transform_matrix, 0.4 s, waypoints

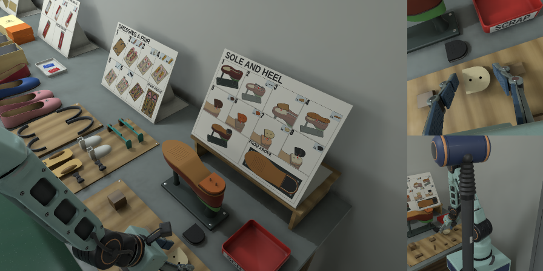R 473 -9 44, 56 4 -83, 7 -100 0, 75. Base. Camera 301 -372 797, 44 61 -66, 81 -59 -1
matrix: 0.827 0.066 0.559 0.473 0.054 -0.998 0.039 -0.009 0.560 -0.002 -0.828 0.044; gripper: 0.075
base: 0.000 0.000 0.000

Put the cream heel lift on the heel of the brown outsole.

matrix: 0.825 0.058 0.562 0.472 0.048 -0.998 0.033 -0.010 0.563 0.000 -0.827 0.045; gripper: 0.045
